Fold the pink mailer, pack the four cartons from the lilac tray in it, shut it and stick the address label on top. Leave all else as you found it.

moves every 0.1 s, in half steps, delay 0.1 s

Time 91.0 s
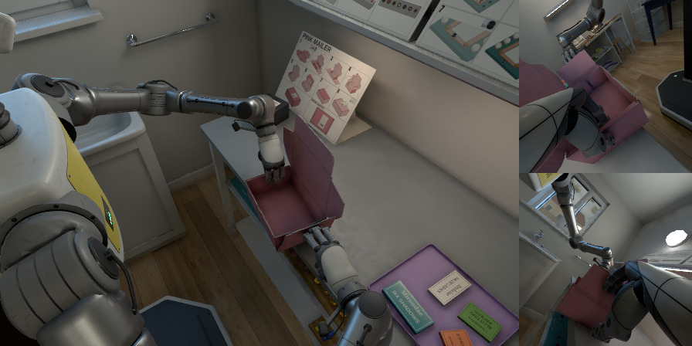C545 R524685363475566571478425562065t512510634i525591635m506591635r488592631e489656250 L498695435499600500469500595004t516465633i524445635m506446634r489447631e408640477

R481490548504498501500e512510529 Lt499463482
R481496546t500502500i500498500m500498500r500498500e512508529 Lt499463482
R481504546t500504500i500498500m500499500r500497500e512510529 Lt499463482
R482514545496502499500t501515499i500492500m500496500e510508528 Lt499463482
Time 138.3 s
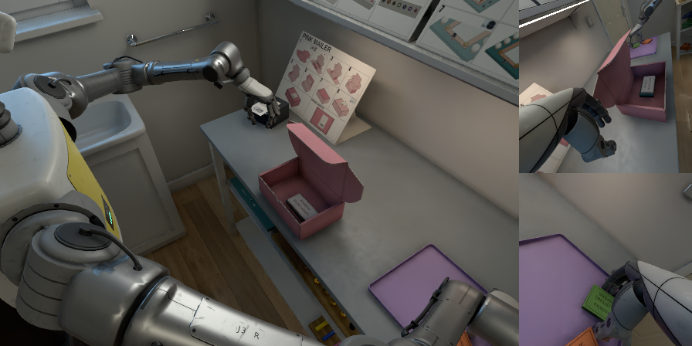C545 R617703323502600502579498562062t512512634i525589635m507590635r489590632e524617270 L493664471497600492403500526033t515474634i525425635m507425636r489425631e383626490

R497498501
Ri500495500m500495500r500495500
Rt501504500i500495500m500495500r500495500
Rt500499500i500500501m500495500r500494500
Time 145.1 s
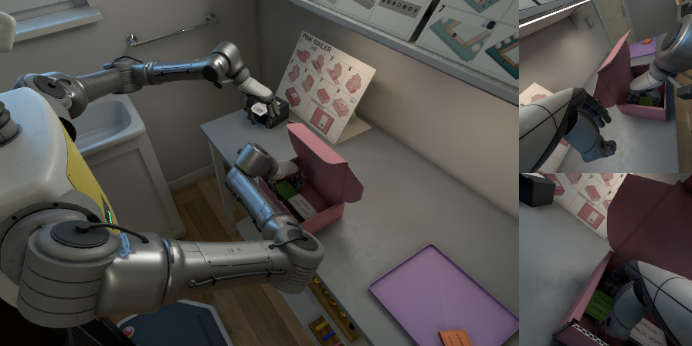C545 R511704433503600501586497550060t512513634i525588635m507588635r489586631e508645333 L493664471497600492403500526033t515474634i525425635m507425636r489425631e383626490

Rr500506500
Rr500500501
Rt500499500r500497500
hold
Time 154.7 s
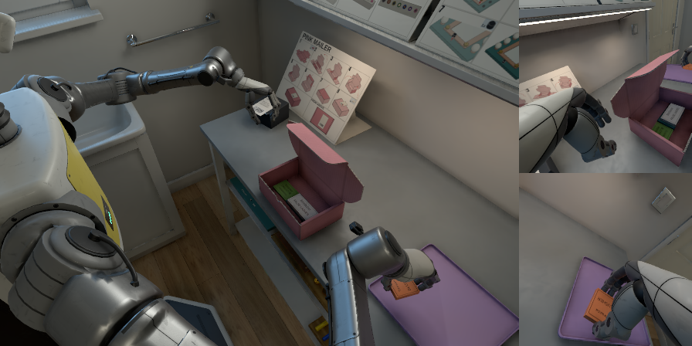C545 R571685345503600500597497525054t512513634i525582635m507583635r489583631e517619255 L497661473518591463402512482033t515474634i525425635m507425636r489425631e375636486

R427474585502484501500t500516498e519516549 L505496504478472491500
R428476583501486503500t500516498e519518555 L505496504478472491500
R429478586499486502500t500516498e520520562 L506496502476470490500
R431482586500484500500t500516498e518522572 L505494504475470492500
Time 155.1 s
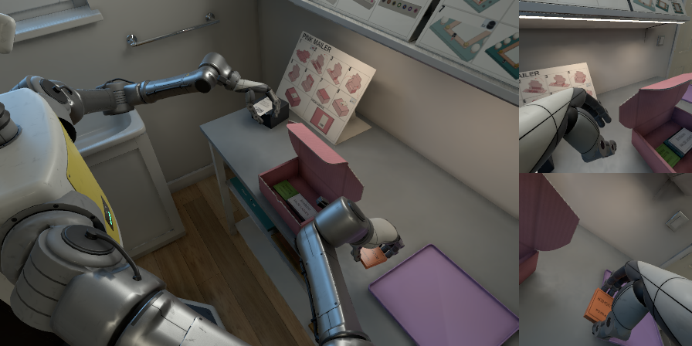C545 R555680363502600501593497535053t512513634i525582636m507583635r489583631e521623266 L499660473532582453409513460033t515474634i525425635m507425636r489425631e372644481

R430488588500484500500t500516498e517524576 L503496503477470493500
R432492589499486502500t500516498e515524581 L504496501478470491500
R433494592499488502500t500516498e510528588 L506496500478470491500
R437498593502488501500t500516498e506526593 L506496502478470491500
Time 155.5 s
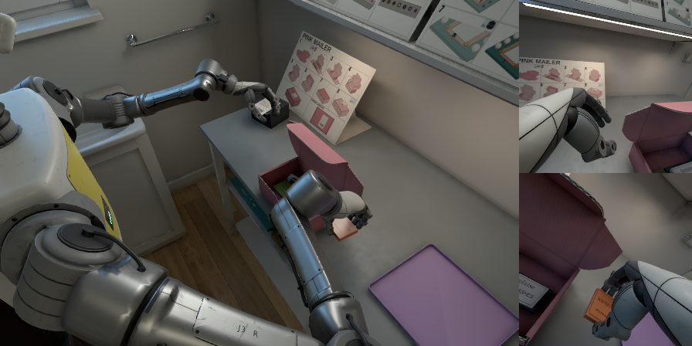C545 R541678381502600501589498545053t512513634i525582636m507583635r489583631e523628282 L501659474548571448421509439033t515474634i525425635m507425636r489425631e372654474

R439500594502492501500t500516498e502524598 L506496502477470493500
R440500595500494500500t499516498e498522602 L504496500475470492500
R442500595t499516498e492520607 L504494500481476493500
R442502595t499516498e485520606
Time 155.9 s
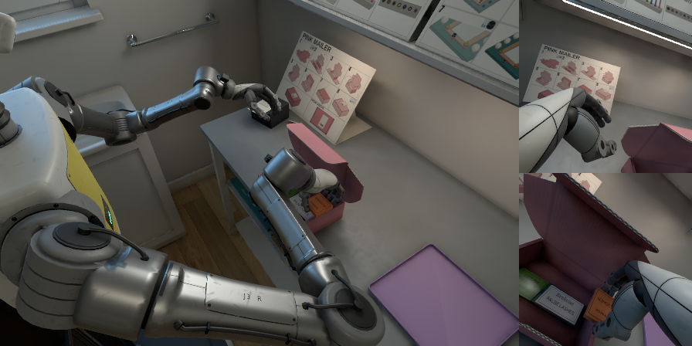C545 R529679402502600501586498550053t512513634i525582636m507583635r489583631e523633303 L503658475563559449436501423033t515474634i525425635m507425636r489425631e374664465

R442504595t499516498e479516606
R442502595t499516498e473512605
R446512591t499516498e467512599 L499498497
R450532581t499516498e463518586
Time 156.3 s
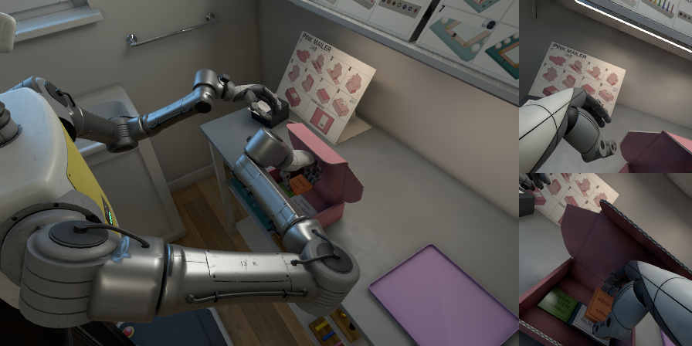C545 R517680422502600500586498550053t512513634i525582636m507583635r489583631e517635326 L503658475564558450439500421033t515474634i525425635m507425636r489425631e374664464

R463560559t499516498e462528558
R482586527t499516498e467538523
R497588503t499516498
R500568494t499516498
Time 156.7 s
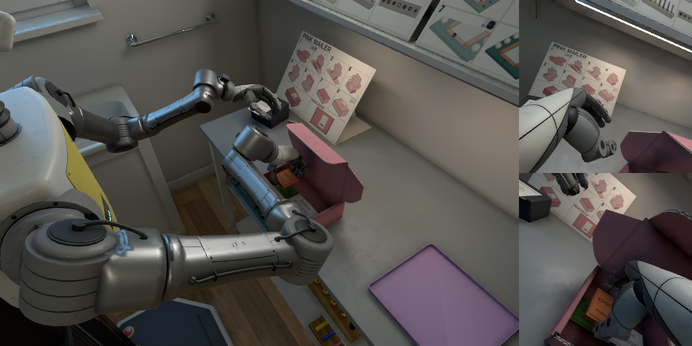C545 R511694433502600500586498550053t512513634i525582636m507583635r489583631e510642333 L503658475564558450438500421033t515474634i525425635m507425636r489425631e374665464

R500536496t499508499i500496499m500498499r500499500
R500514496t500501500i500499500m500499500r500499500
Rt500499500i500501500m500501500r500501500
Ri500501500
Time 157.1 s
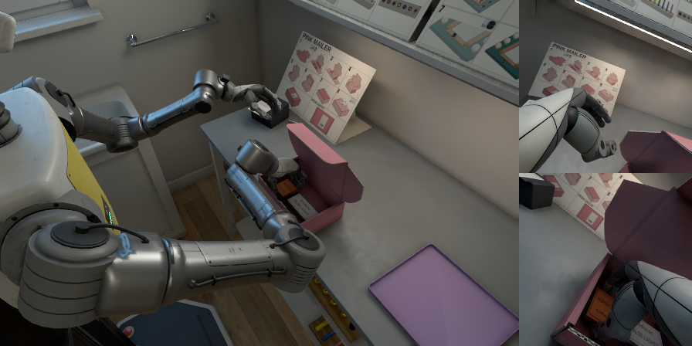C545 R511701433502600501586498550055t512511634i525582635m507583635r489583631e509645333 L503658475564558450438500421033t515474634i525425635m507425636r489425631e374665464

Rt500499500i500501500m500502500r500502500
Ri500502500r500502500
Rt499496500i500505500m500505500r500505500
Rt499495500i500509500m500509500r500509500
Rt499496500
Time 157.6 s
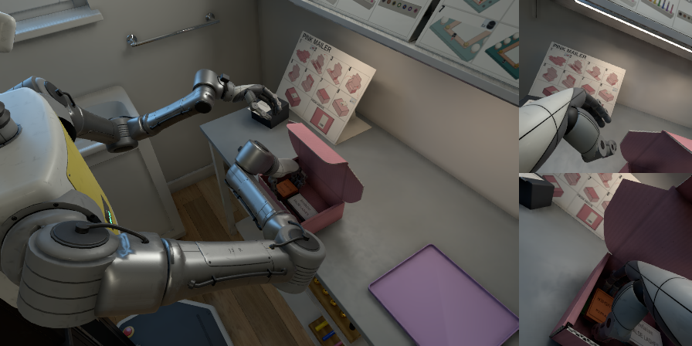C545 R511701433502600501586498550062t512509634i525587635m507587635r489587631e509645332 L503658475564558450438500421033t515474634i525425635m507425636r489425631e374665464

Rt500499500
Rt500502500m500501500
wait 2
Rt500501500
R499474497
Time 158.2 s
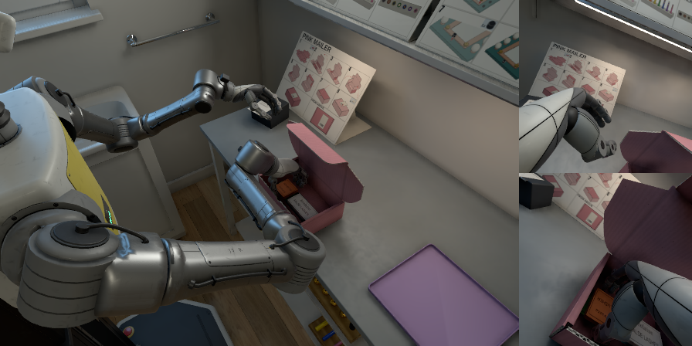C545 R511701433502600501586498550069t512508634i525593635m507593635r489594631e509645332 L503658475564558450438500421033t515474634i525425635m507425636r489425631e374665464

R499432497e519470506
R504402491t501503500i500497500m500496500r500496500e530456499
R512402475t501507500i500493500m500493500r500493500e534456486
R525424450t502510500i500490500m500490500r500490500e536466458
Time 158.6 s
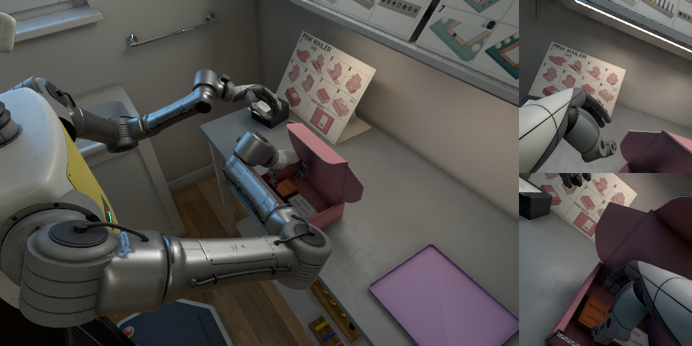C545 R512687432502600501586497550066t512509634i525591635m507591636r489592631e514638331 L503658475564558450438500421033t515474634i525425635m507425636r489425631e374665464

R540458423t502511500i500489500m500489500r500489500e535480428
R551484404t502510500i500489500m500489500r500489500e531490407
R554494399t501509500i500495500m500495500r500495500e527488401
R554496399t500502500i500495500m500495500r500495500e522486397
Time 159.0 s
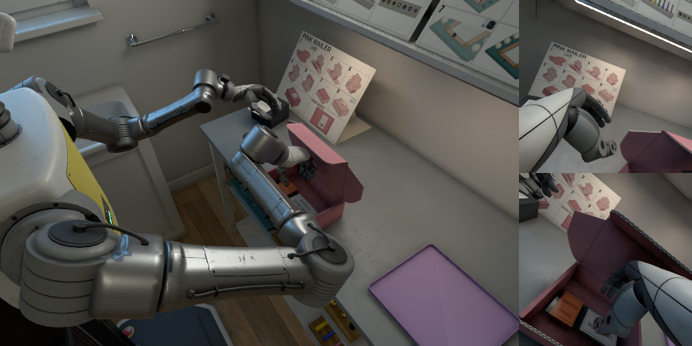C545 R520679416502600501586497550040t514522634i525578636m507578636r489578631e521634313 L503658475564558450438500421033t515474634i525425635m507425636r489425631e374665464

R552494402t500502500i500498500r500498500e518482397
R552492402502502501500m500498500e510480394
R554488403507504505500t500507499i500496499m500498499e504478387
R552482413516506509500t500502500i500499500m500500499e496478391
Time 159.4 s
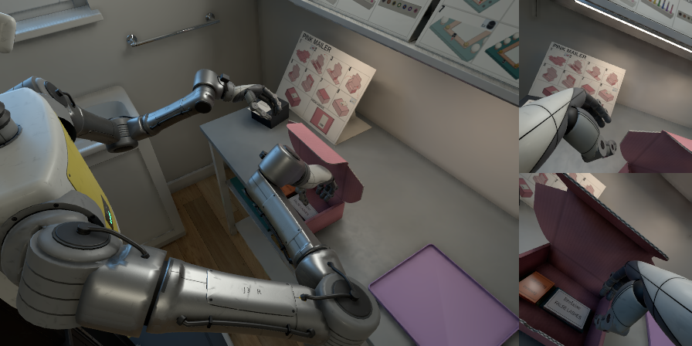C545 R532678396502600503587497550034t514525634i525575636m507575636r489576631e523630290 L503658475564558450438500421033t515474634i525425635m507425636r489425631e374664464

R548476429525510512500m500501500
R542472444531512515500m500501501
R538472455530514516500i500501500
R535472462533514515500
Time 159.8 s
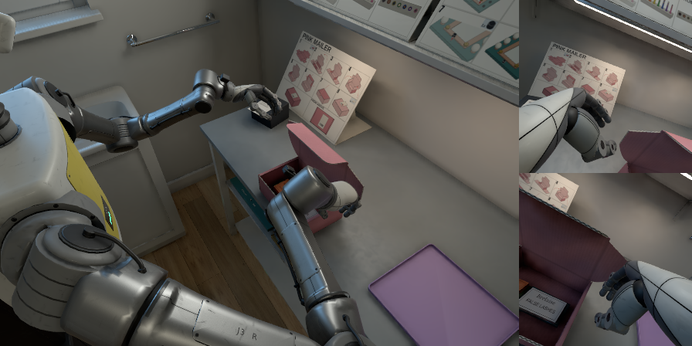C545 R541673383493598521590497543032t515527634i525574635m507575636r489576631e520628269 L503658475564558450438500421033t515474634i525425635m507425636r489425631e374664464

R533472466533514515500
R532474468533514513500
R533474472534514512500
R530474480534514512500e475506460
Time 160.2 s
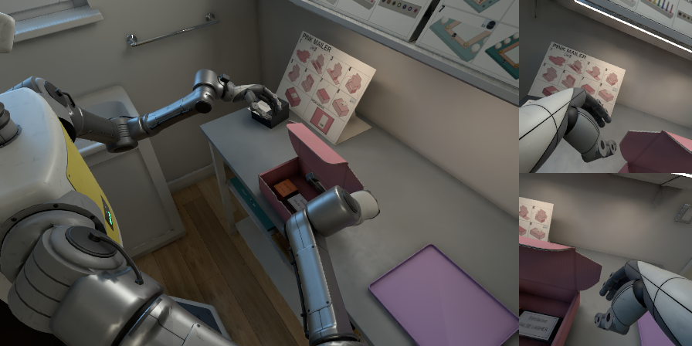C545 R548667377486589544594498533032t515527634i525575635m507575636r489576631e514628257 L503658475564558450438500421033t515474634i525425635m507425636r489425631e374664464

R529476486534514512500
R529478492533514509500
R527478498534514507500
R525478502536514508500
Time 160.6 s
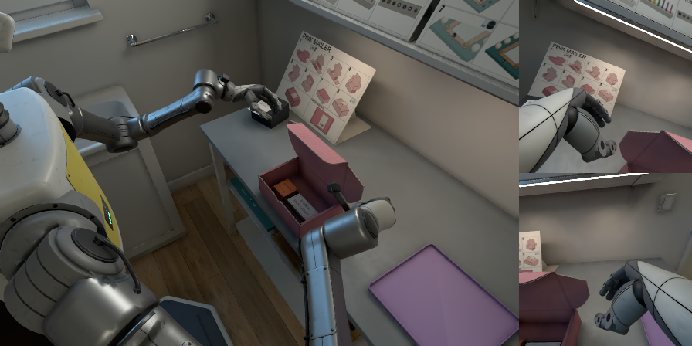C545 R555662375485574565597499523032t515527634i525575635m507575636r489576631e509632251 L503658475564558450438500421033t515474634i525425635m507425636r489425631e374664464

R523480501536514508500
R519484501528512505500
hold
hold
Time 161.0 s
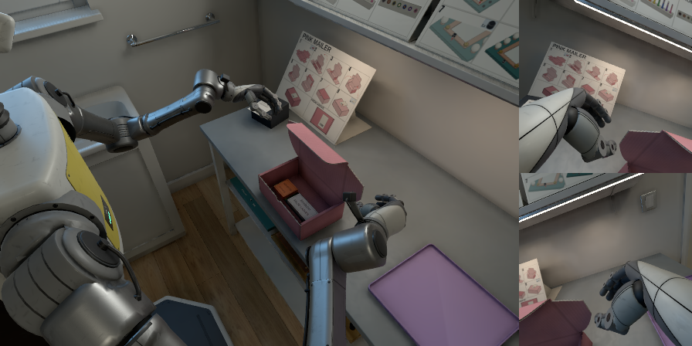C545 R560657376488558581599499515032t515527634i525575635m507575636r489576631e504640251 L503658475564558450438500421033t515474634i525425635m507425636r489425631e374664464

hold
hold
Re497514507
Re484542519
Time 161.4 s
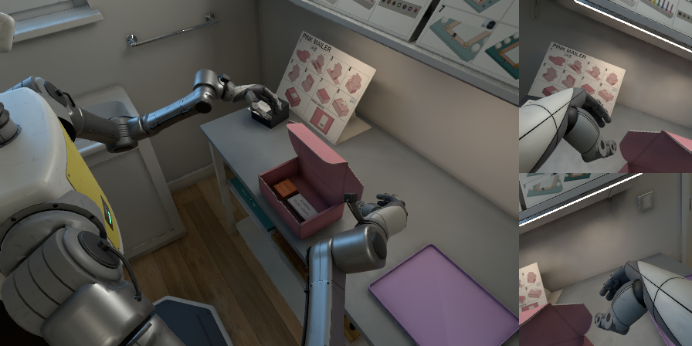C545 R560657376489558581599499514032t515527634i525575635m507575636r489576631e503641252 L503658475564558450438500421033t515474634i525425635m507425636r489425631e374664464

Re470564531
Re465572540
Re461574549
Re460574557
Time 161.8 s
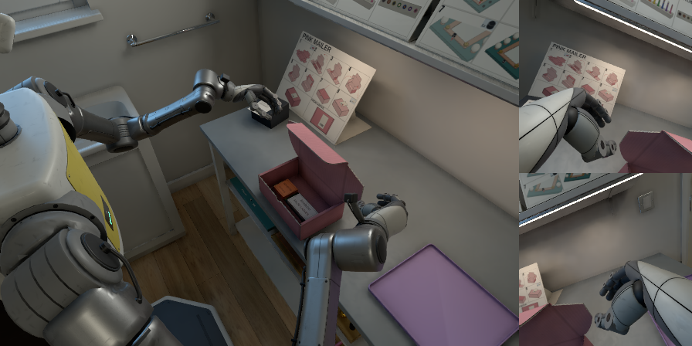C545 R560658376489558581599499514032t515527634i525575635m507575636r489576631e496655258 L503658475564558450438500421033t515474634i525425635m507425636r489425631e374665464

R498498499500502500500e459570563
Re472548547
hold
hold
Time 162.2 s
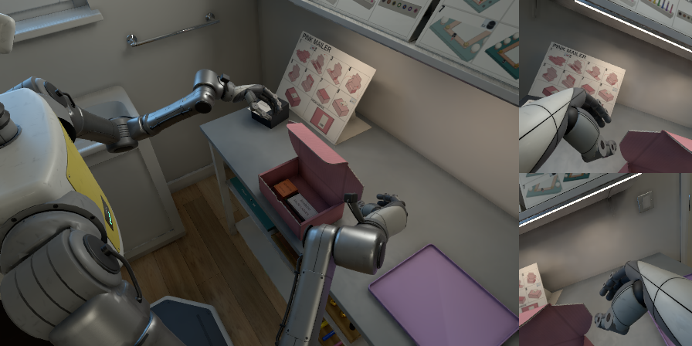C545 R560657376489557581599500514032t515527634i525575635m507575636r489576631e490665267 L503658475564558450438500421033t515474634i525425635m507425636r489425631e374665464

hold
R497498535 L529498477
R492498568 L556498458
R488500577 L561500451
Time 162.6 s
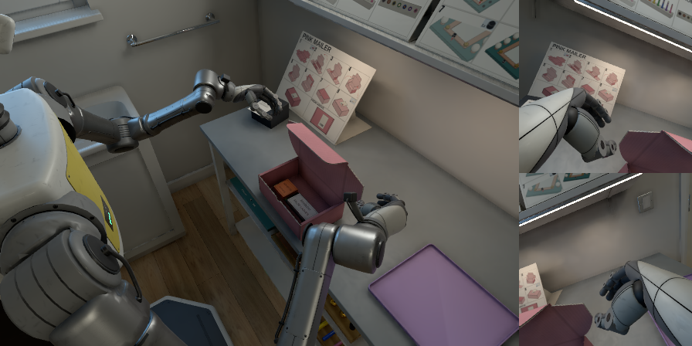C545 R559657381489557581599499514032t515527634i525575635m507575636r489576631e491667273 L507657472564558450438500421033t515474634i525425635m507425636r489425631e380666462

R484500561 L546500456e549508481
R485496533 L523496470e518488509
R489494511 Le493468538
R496496500 Le482456551
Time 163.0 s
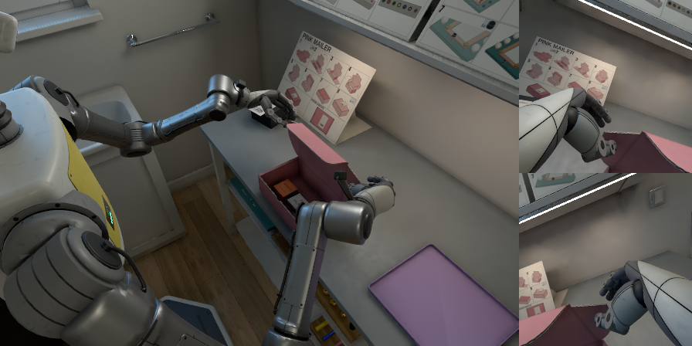C545 R557658391489558581599500514032t515527634i525575635m507575636r489576631e492668281 L515658465564558450438500421033t515474634i525425635m507425636r489425631e385664464

Rt500501500i500499500m500498499r500499500 L498498499i500501500m500502500r500501500e482454549
R494500509500502500500t501504500i500496500m500495499r500496500 L504500491498500499500t501497500i500504500m500505500r500504500e498474527
R485500520500504500500i500495500m500494500r500495500 L509500478498498499500t501496500i500505500m500505500r500505500e513500499
R481498527500504500500t501504500i500495500r500495500 L513498468500496500500i500505500m500506500r500505500e524514484
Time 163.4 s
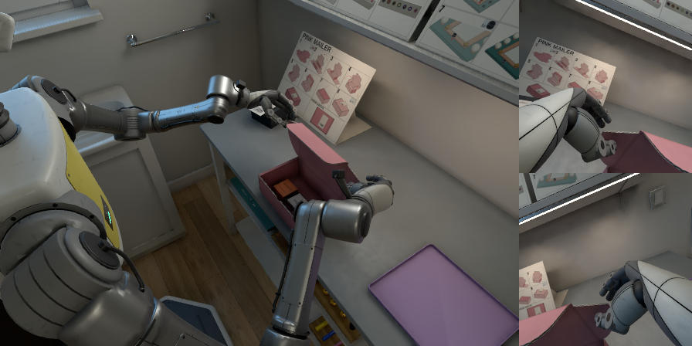C545 R556658393490558581599499513027t515529634i525572635m507572635r489573631e491669283 L516658464565557450439500421029t515472634i525428635m507428636r489427631e383659469

R483496526500504500500t501503500i500495500m500496500r500495500 L515496469500494500500t500497501i500505500m500506500r500505500
R487498516t500503500i500495500m500495500r500495500 L511498478t500497501i500505500m500506500r500505500
Rt500503500i500495500m500495500r500495500 Lt501496500i500505500m500506500r500505500
R496498500t501503500i500495500m500495500r500495500 Lt501494500i500505500m500505500r500505500
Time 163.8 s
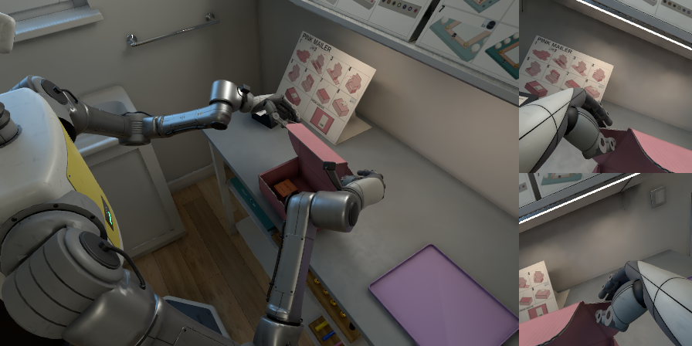C545 R554657397492558581599500511017t516533634i525566635m507566635r489568631e490671288 L519658459566557452441500419018t515468635i525434635m507435636r489433631e387662466

R496498499500502500500t501504500i500495500m500495500r500501500 L496498499t501494500i500505500r500505500
R494498500500514500500r500502500 L493498495500488500500
R488498497500528500500t501504500 L491498490500472500500t500497500i500501500r500501500
R483498495500538500500t501504501 L490498487501462498500t501490496i499504498m500503498r500502499
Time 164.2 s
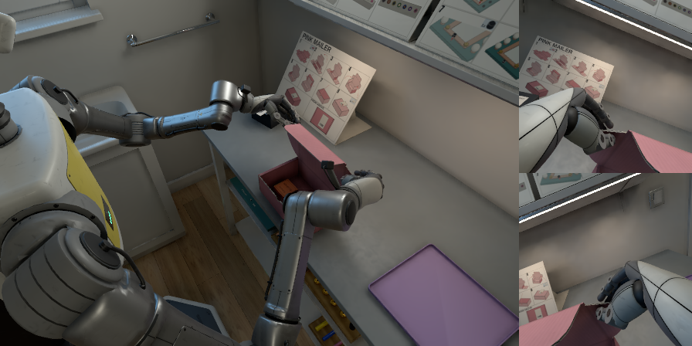C545 R553657398497558582600500504008t516537634i525561636m507561636r489568632e486674292 L518658459569558455446499416008t516463635i525439635m507439636r489437632e388665462

R482498497501540498500t500502501r500499500 L489498485501458498500t502480492i498510496m499506497r500504498
R481498499501542498500t500503499i499497499m500497499r500498499 L490498483500458500500t502478491i498510495m499506497
R480500501500542500500t501508496i499494498m500496498r500497499e460518557 L490498483500458500500t502480492i499508497m499507497e539530434
R478500502500540500500t500506497i499495498e487504538 L491498479500458500500t502479491m500508496r500506498e541524437
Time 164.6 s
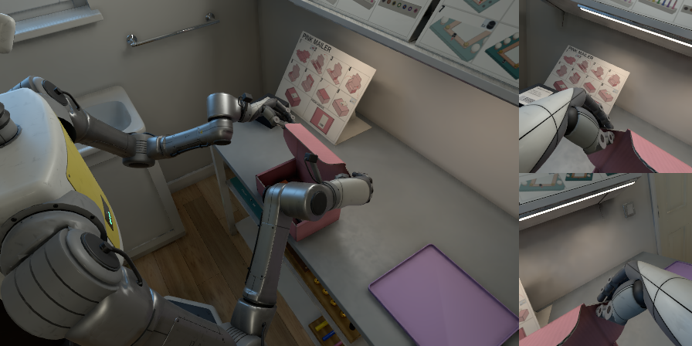C545 R551657397521557579597499475005t517539635i524559635m507561636r489569632e475680304 L516658457579557477472500404000t517459633i523444633m506440635r489435632e394674447

R474498505500540500500t500506498e506494528 L493498475500458500500t502478491i499508497e544520434
R468498511500540500500t500509497i499497499m499495498r500496499e509492536 L495498464500460500500t501479491i499509496e548512444
R459500520502538501500t500510497i499496499e495496554 L498498452500462500500t501481492m499508497e551502460
R452502522503528497500t500508497i499494498m499493497 L495502448501472496500t500484494r500502499e532500479
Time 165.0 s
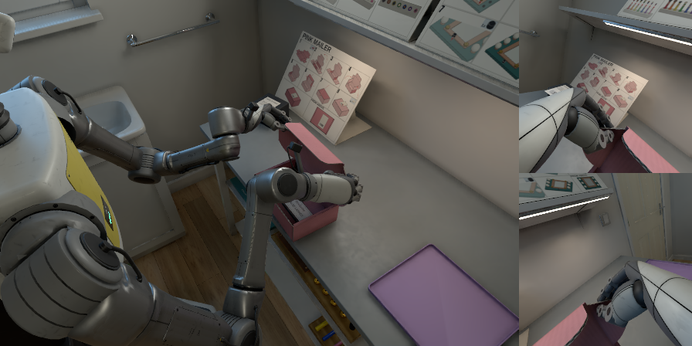C545 R547658397542557570586499449001t517542633i524557634m506561636r489568632e475679310 L515658453582558501501500400000t518456632i525443634m507441634r489439631e402677436

R448508516505516493500t499505498i499492497r500497499 L486508449504484491500t500487495i498510496m499506498e505506483
R444520499507508488500t499504499i499490496 L470520451506494485500t500488496i498509497m500504499e467520476
R441534487511502483500t498502499i499490496m500493497 L456534454509500484500t499490496i498509497m500502499e436532466
R444546479512498481500t498503499i499491496 L454546460511502483500t499492497i498509497r500499501e419530472
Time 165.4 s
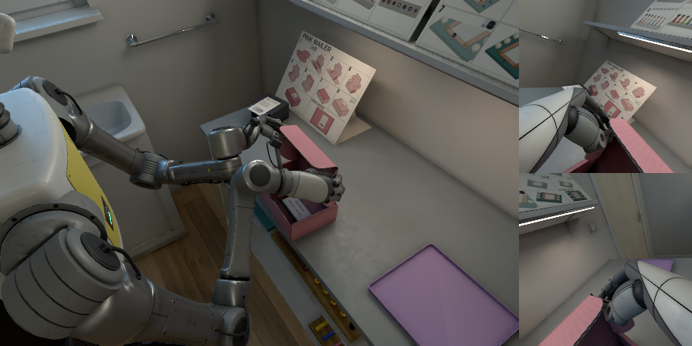C545 R537659397555551567579496439000t518545632i525561636m506560635r489565631e466683308 L510660444585551513513503401000t517457633i525439635m506443635r489440630e396681431

R448556479511498483500t498503499m500495498 L458554466512502481500t499494498i498509497m500502499e419522482
R455564482511498483500t498504499i497489496 L464562471510504480500t499496499i498509497e422516490
R459568484509498482500t498504499i497487495 L466568471509504482500t499495498i498511496e427512494
R463570485510498480500t498503499 L467568474511502483500t499495498m500502499r500501500e437506496
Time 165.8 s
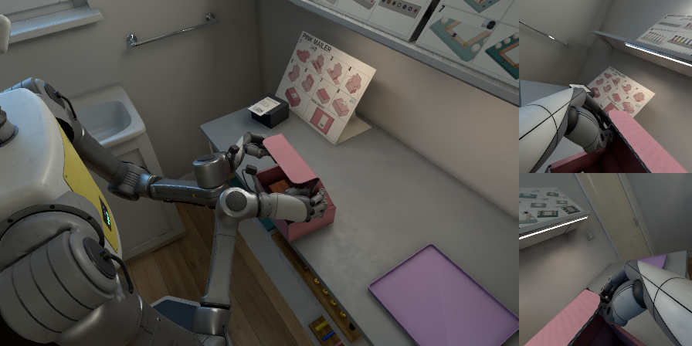C545 R527669392561537570578490438000t518544632i525561635m506560635r489565631e456687294 L501670439591537517514510401002t517457633i525436636m506442635r489439631e380685428

R466570488512496481500t498503499i498489496m500496498 L470568479512502481500t499496499i499510497e446502500
R474552494507496488500t499502500i499496499m500499500 L480552485507504488500t499498500i500504499m500501500
R488526497t500501500i500501501m500502501 L492524493502504494500t499503501i501494502m500498501r500499500
Rt500501499i500502500r500501500 Lt499505501i500493502m500495501r500497500
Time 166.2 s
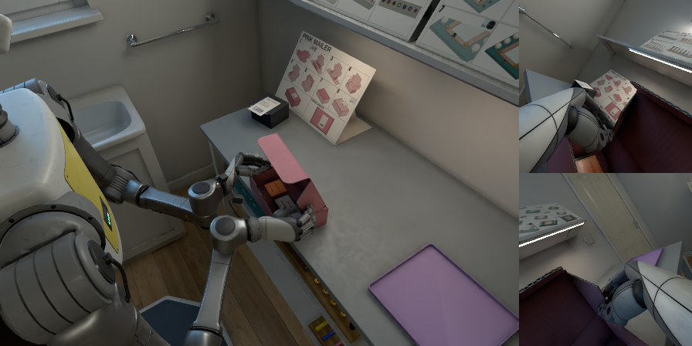C545 R522680390564526573577485438001t517543633i525560636m506559635r489565631e453687288 L496681435595526518515514402000t518456633i524441635m506443634r489440631e373685428

Rt500500499i500501500m500502500r500502500 Li500494500
Rt500499500i500500499m500502500 Lt499505500m500494500r500496500
Rt499497500i500502499m500503499r500503500 Lt499508500i500495499m500492500r500493500
Rt499493501i500507499m500508500r500506500 Lt498511500i500493500m500490500r500491500
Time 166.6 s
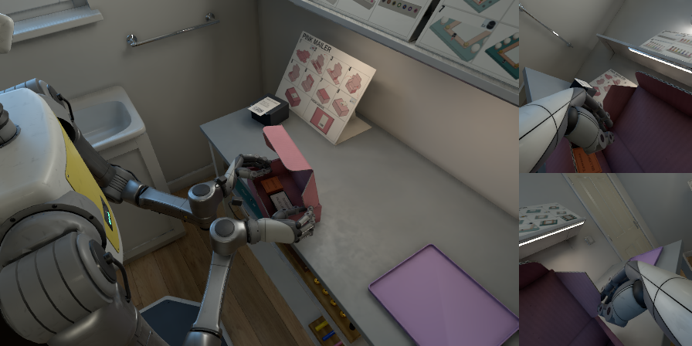C545 R522681390563527573577485438004t517543632i525563636m506562635r489567631e453687288 L496681435595526517514514402010t517461633i525434635m506437635r489436631e373685428

Rt498488501i500511499m500510500r500509501 Lt499508501
Ri499511499
Rt499493501i500505500r500503500 L498498499
Ri500499501r500499500
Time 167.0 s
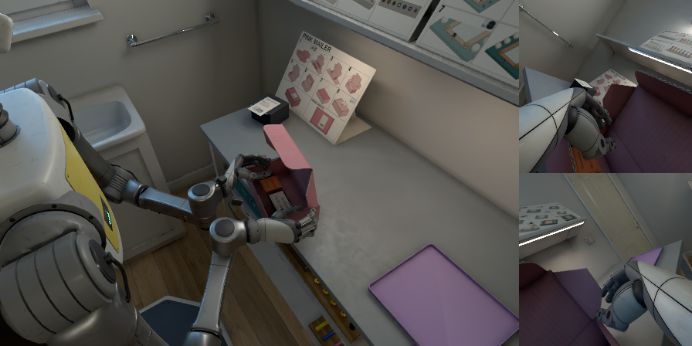C545 R522681390563527573577485438025t515532633i525575634m506571635r489575631e453687288 L496681435595526517514514402026t515470634i525428636m506428635r489428631e373685428

Rr500498500
Rt500499500r500498500
Ri500498500
Ri500498500
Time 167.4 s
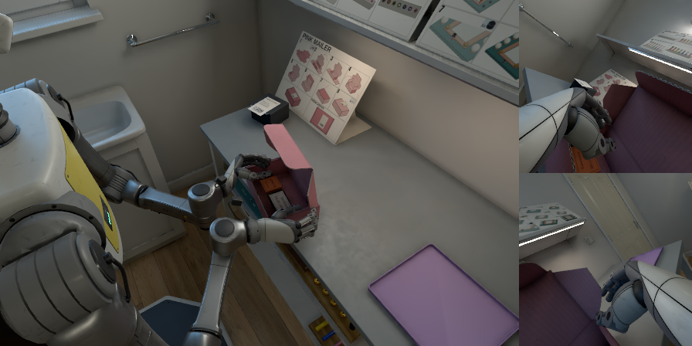C545 R522681390563527573577485438027t515529634i525573636m506572635r489573631e453687287 L496681435595526517514514402027t515471634i525428636m506428635r489428631e372685428

R496498499t500499500i500499499m500502500r500501500 L496498499
R473498481t499495500i500504499m500505500r500504500 L470498488
R447498459t499492500i500509499m500508500r500508500 L439498475t500501500m500499500r500499500
R462492429t498490500i500512500m500510500r500510500e476494432 L421492503t499504500i500496500m500496500r500496500e429492510
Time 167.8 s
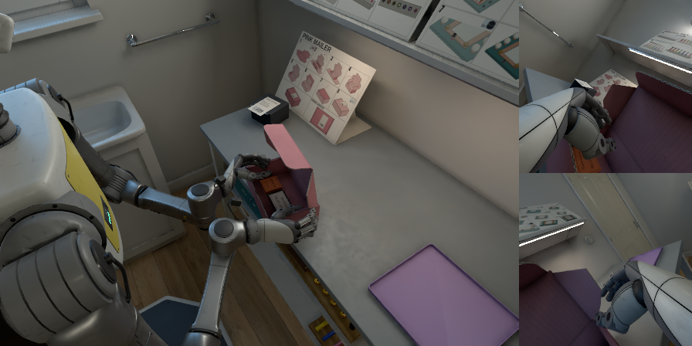C545 R519681388563527573578485439032t515526634i525574635m506575635r489576631e449687283 L493681434595526517514514402027t515471634i525428636m506428635r489428631e367685427

R506488405t498489500i500511501m500511500r500511500e502482410 L422486549t499507500i500493500m500492500r500492500e425478543
R540486402498496499500t498489500i500510501m500511500r500511500e524470398 L434482579501502503500t498510500i500490500m500490500r500490500e426466565
R552484409493492501500t498490500i500509500m500511500r500511500e533460397 L445478583503504510500t498511500i500489500m500489501r500489500e431458569
R550480436487484501500t499493500m500507500r500507500e547454411 L466468562506510517500t498511500i500489500m500489501r500489500e456458566
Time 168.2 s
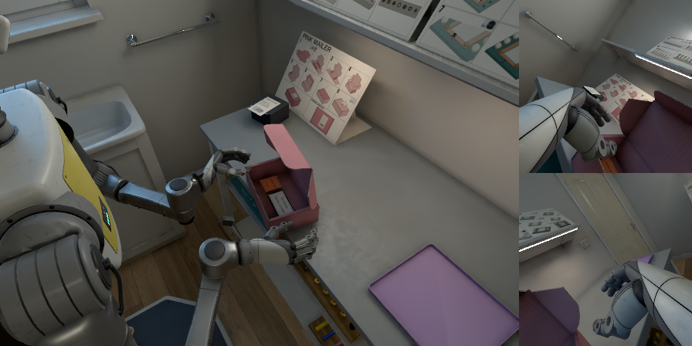C545 R520678370561528574579485440059t512513634i525589636m506589635r489589631e452681263 L477678444595528516512515402043t514479634i525419636m506419635r489419631e351679438

R541480469480476503500i500504500e560452431 L489460532507516526500t498511500i500489500m500489500r500489500e485464563
R535482493477470504500e572454449 L506458511507518531500e515470560
R533482505474470505500e577450460 L514458502508518533500e530472559
R531482508474470505500e581444466 L518458499508520533500e541470559
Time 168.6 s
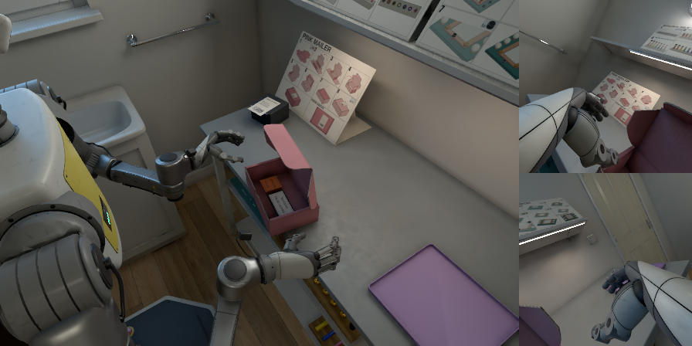C545 R529675364546540579589479459070t512508634i525594636m506594635r489594631e466671251 L476671450589545507498520402068t512491634i525407636m506407635r489406631e352672451

R529482509474470505500e584436469 L518456499508520533500e546466562
R527482509474470505500e587430472 L516458498508520533500e553462562
R529482509474468505500e587420477 L516458498508520533500e559458562
R530482510474468505500e587414481 L517458496508520533500e563452562
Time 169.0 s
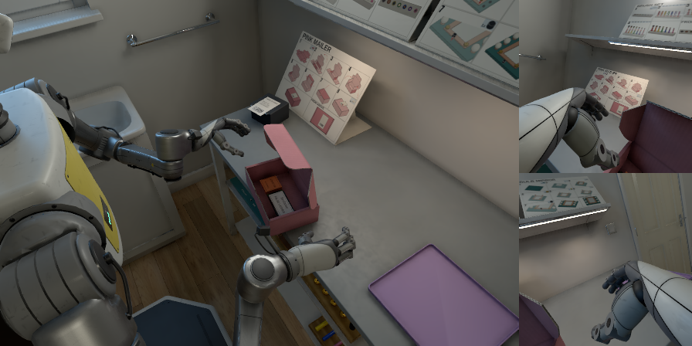C545 R534673366527556578596477483070t512508634i525594636m506594635r489594631e484657245 L479664449576565498478523405069t512491634i525407636m506406635r489406631e362664464

R530482510474470505500e585408487 L518458499508520533500
R529482509474470505500e580404493 L518458499508520533500
R529482509474468505500e576400498 L519458497508520533500
R528482511474468505500e573398506 L521460491509520532500
